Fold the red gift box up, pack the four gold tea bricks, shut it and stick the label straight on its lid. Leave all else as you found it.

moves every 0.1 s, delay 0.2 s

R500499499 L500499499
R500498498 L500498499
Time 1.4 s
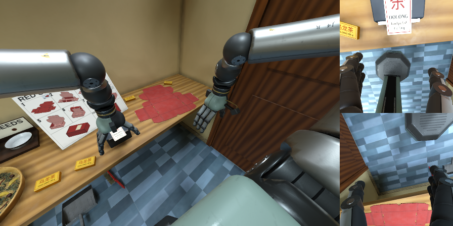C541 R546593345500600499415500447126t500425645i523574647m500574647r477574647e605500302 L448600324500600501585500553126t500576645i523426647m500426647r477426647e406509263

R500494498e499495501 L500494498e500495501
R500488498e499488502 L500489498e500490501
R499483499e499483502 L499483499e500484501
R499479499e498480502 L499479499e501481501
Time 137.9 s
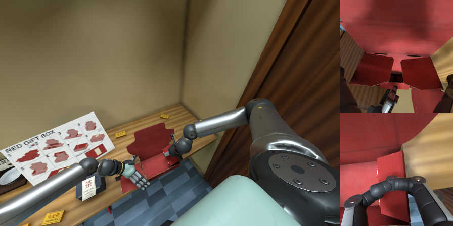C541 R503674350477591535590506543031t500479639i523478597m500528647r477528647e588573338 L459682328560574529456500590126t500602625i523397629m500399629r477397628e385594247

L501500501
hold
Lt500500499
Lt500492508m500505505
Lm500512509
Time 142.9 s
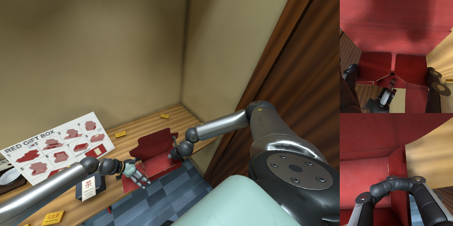C541 R506679349478591535590504544024t500487646i523478597m500528648r477529646e589575337 L460681329560574530456500590126t500571647i523397629m500417642r477397628e386593246

Rt500523487m500499497r500493498
Rr500491497
Rm500496497r500489496
Rm500494498r500488497
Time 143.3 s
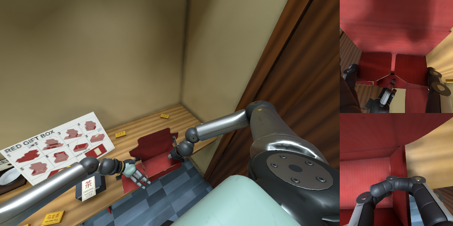C541 R506679349478591535590504544014t500497641i523478597m500529646r477528646e589575337 L460681329560574530456500590126t500571647i523397629m500417642r477397628e386593246

Rm500492499r500487497
Rm500491500r500487498
hold
hold
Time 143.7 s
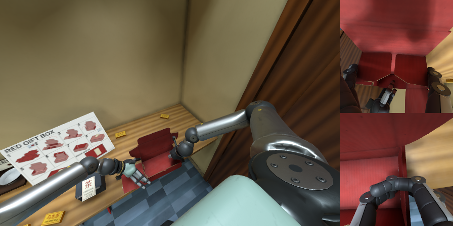C541 R506679349479591535590504544007t500502638i523478597m500527645r477527645e589575337 L460681329560574529456500590126t500571647i523397629m500417642r477397628e386593246

hold
Rt500515487m500499500r500500501
Rt500516486
Rr500499500
Rm500494500r500495499
Rm500489499r500490497
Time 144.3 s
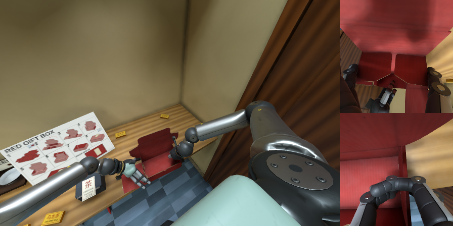C541 R506679349479591535590504544007t500506635i523478597m500530647r477531647e589575337 L460681329560574529456500590126t500571647i523397629m500417643r477397628e386593247

Rm500485497r500487496
Rm500482496r500484496
hold
hold
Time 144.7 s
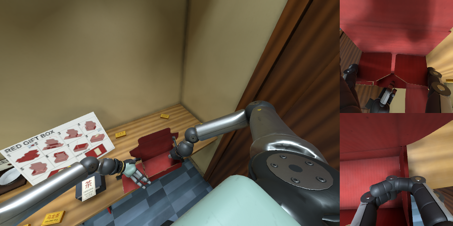C541 R506679349479591535590504544006t500507634i523478597m500530648r477530646e588575337 L460681329560574530456500590126t500571647i523397629m500417643r477397628e386593247

Rm500495499r500494500
Rm500493498r500492499
Rm500491497r500490499
Rm500488496r500486497
Rm500485496r500483496
R500501499m500483495r500482495
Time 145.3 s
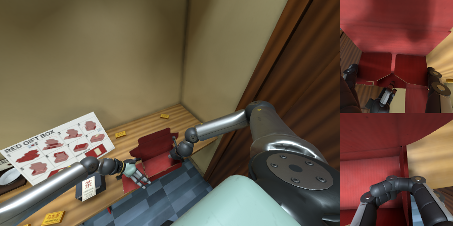C541 R506679349479591535590504544006t500506634i523478597m500529647r477530647e588575337 L460681329560574529456500590126t500571647i523397629m500417643r477397628e386593247

R500503499
R500504498
R499505498
R499505498m500496501r500496500
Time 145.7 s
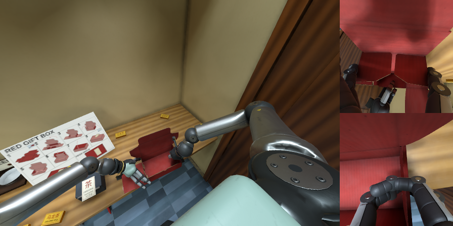C541 R506679349479591536590503544004t500506634i523478597m500528646r477529646e588576337 L460681329560574530456500590126t500571647i523397629m500418643r477397628e386593247

Rm500494502r500495500
Rm500492502r500492500
Rm500487500r500488498
Rm500483496r500483496
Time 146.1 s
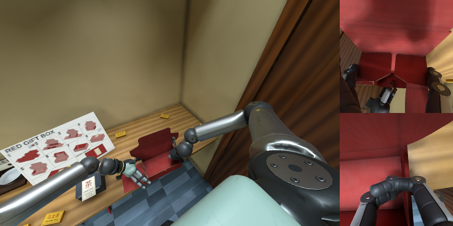C541 R506680349479591536590503544005t500508632i523478597m500531648r477531646e588576337 L460681329560574530456500590126t500571647i523397629m500418643r477397628e386593247

R502500499m500483496r500482496
R502498498499500502500
R501496498497500506500
R502494499495500511500
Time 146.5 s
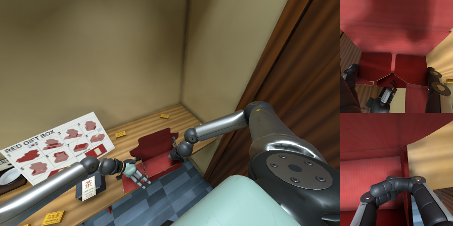C541 R506680349479591535590504544005t500507633i523478597m500530649r477530646e588576337 L460681329560574529456500590126t500571647i523397629m500417643r477397628e386593247

R502493499494500514500
R502494500494500514500
R501495500496500509500m500496497r500494498
Rr500490497
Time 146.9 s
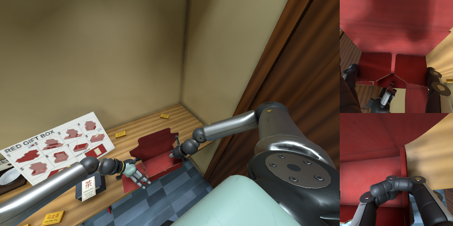C541 R506678349466590529588519543007t500505635i523478597m500530649r477531647e596573333 L460681329560574529457500590126t500571647i523397629m500417643r477397628e386593247

Rm500496497r500486496
Rm500491497r500482496
R500499499500501500500m500486496
R499502499502501496500m500482496
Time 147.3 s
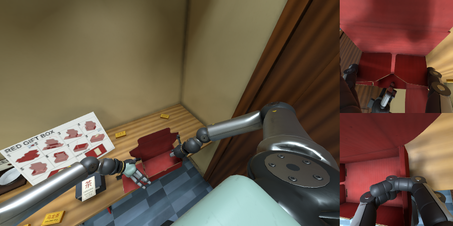C541 R506677349462588527587524543009t500505635i523478597m500532647r477533646e600572331 L461681329560574529457500590126t500571647i523397629m500417643r477397628e386593247

R498505498504500491500
R497506498505500488500
R497506498505501489500m500493500e471508515
R498506498504501493500m500490500e480505511
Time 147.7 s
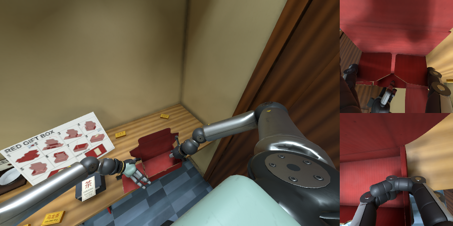C541 R506679349473591532589511544005t500507633i523478597m500530647r477530646e593575334 L460681329560574529457500590126t500571647i523397629m500417643r477397628e386593247

R499506498m500487499
Rt500509493m500485498
R501505499m500483496
Rm500482496
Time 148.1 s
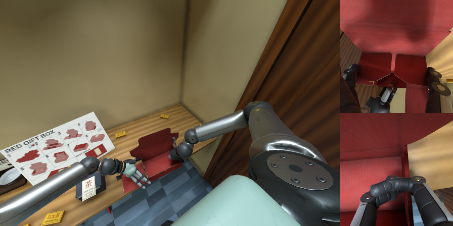C541 R506680349479591536590503544004t500508632i523478597m500530648r477530646e587576338 L460681329560574529456500590126t500571647i523397629m500417643r477397628e386593247

hold
hold
R500507498
R500508498
R500510498
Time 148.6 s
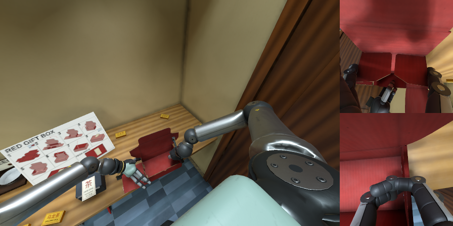C541 R506680349480591536590503544004t500508632i523478597m500529647r477530645e587576338 L460681329560574529456500590126t500571647i523397629m500417643r477397628e386593247

R500512498
R500513498
R501514498m500495499
R501514498m500492498
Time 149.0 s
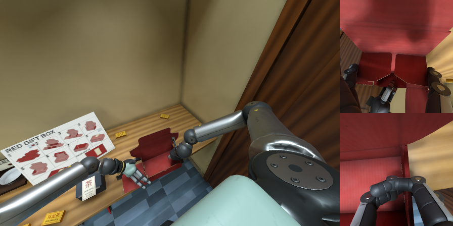C541 R505681350480591537590502544003t500509630i523478597m500530647r477530645e586577339 L460681330560574530456500590126t500571647i523397629m500418643r477397628e386594248

Rm500489497
Ri500499501m500485496
Ri500499502m500482495
Ri500499503
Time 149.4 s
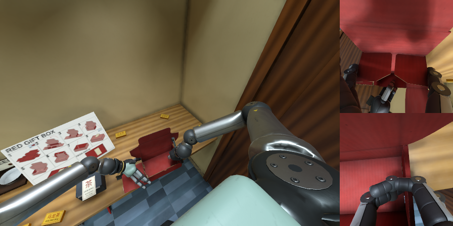C541 R505681350480591537590502544004t500509630i523478596m500531647r477531645e586577339 L460681330560574530456500590126t500571647i523397629m500418643r477397628e386594248

hold
hold
hold
R502515498
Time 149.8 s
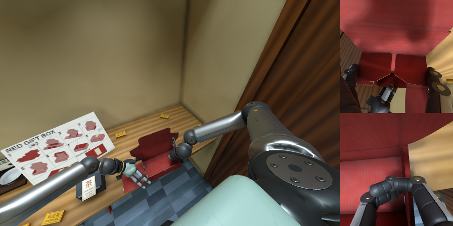C541 R505681350480590538590502544003t500509630i523477598m500530646r477531645e586577339 L460681330560574530456500590126t500571647i523397629m500418643r477397628e386594248

R502517498
R502518498
R502519498i500502499m500494500
Rm500491500
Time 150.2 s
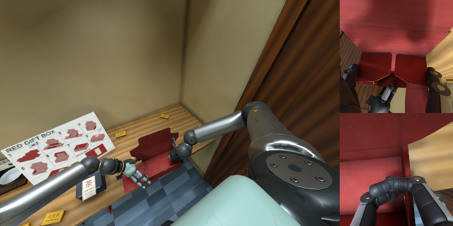C541 R505682351480590538590502544003t500509630i523477598m500530646r477531645e586577339 L460681330560574530456500590126t500571647i523397629m500418643r477397628e386594249

R502519498i500503500m500489501
Ri500502502m500488500
Ri500501505m500486498
Ri500500507m500482496 Lt500507497m500494497
Lt500515492m500487492
Lt500518490m500483489
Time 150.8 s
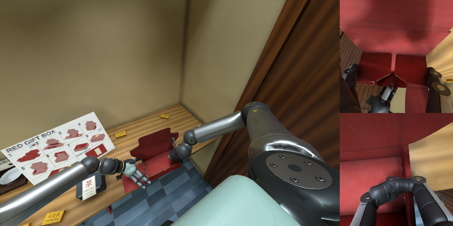C541 R505682351480590538590501544004t500510629i523479594m500531648r477531645e586577339 L460681330560574530456500590126t500571647i523397629m500418643r477397628e386594249

Lt500513493m500491494
Lt500505497m500501501
Lm500506504
Lt500498501m500506504
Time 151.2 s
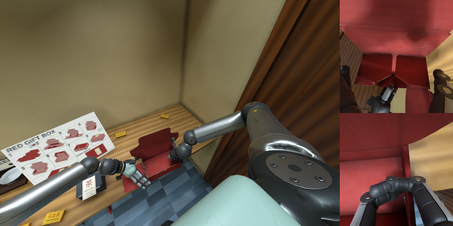C541 R505682351480590539590501544004t500509630i523478596m500531648r477531645e586577339 L460682330560574529456500590126t500586639i523397629m500404634r477397628e386594249

hold
hold
hold
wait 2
L500501503
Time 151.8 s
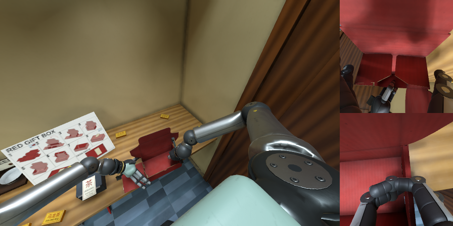C541 R505682351480590539590501544004t500509630i523478596m500531648r477531645e586577339 L460682330560574530456500590126t500586639i523397629m500410639r477397628e386594249

hold
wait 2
Rt500491507i500500502m500492497r500499500
Rt500487510m500491497
Rt500482512i500500503m500489497
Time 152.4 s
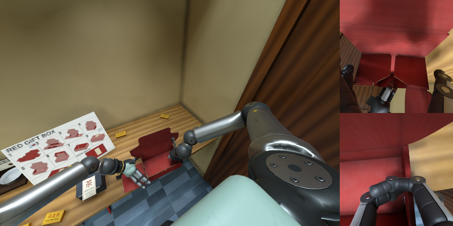C541 R505682351480590539590501544004t500509630i523478596m500531648r477531645e586577339 L460682330560574530456500590126t500585639i523397629m500410639r477397628e386594249

Rt500488507i500502508m500487496 L501500501
Rt500500499i500504511m500486496
Rt500507496i500506513m500485496
hold
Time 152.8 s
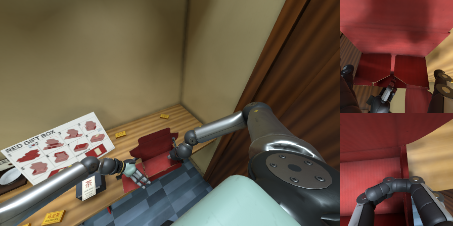C541 R505682351479590539590502543016t500494640i523476592m500528646r477530645e586577339 L460682330560574530456500590126t500585639i523397629m500410639r477397628e386594249

hold
hold
R500514496
R500510496
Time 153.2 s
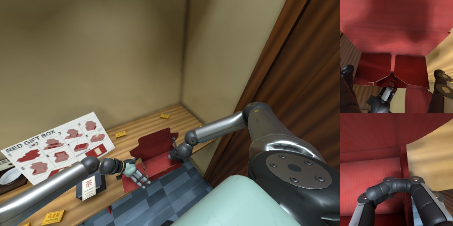C541 R506682351479590539590502543009t500501637i523476593m500528646r477530645e587577339 L460682330560574530456500590126t500585639i523397629m500410639r477397628e386594249

R500506496
R500503496
Rt500502499i500503504m500496500
R500503497t500502498i500504503m500494499
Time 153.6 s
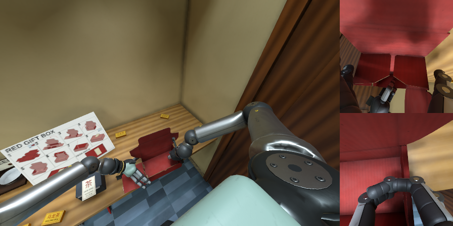C541 R506681350479590537590502544009t500502636i523476596m500529647r477531645e587576338 L460682329560574529456500590126t500585639i523397629m500410639r477397628e386594247

Ri500505503m500491498
Ri500506504m500487497
R501503497i500506506m500485496
R500502497i500505508m500483496
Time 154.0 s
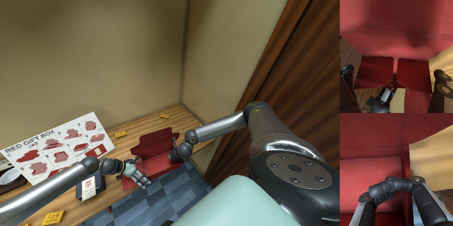C541 R506681349479591536590503544009t500503635i523478596m500530648r477531645e588576337 L460682329560574529456500590126t500585639i523397629m500410639r477397628e386593247

R499501496
hold
hold
Lt500499501
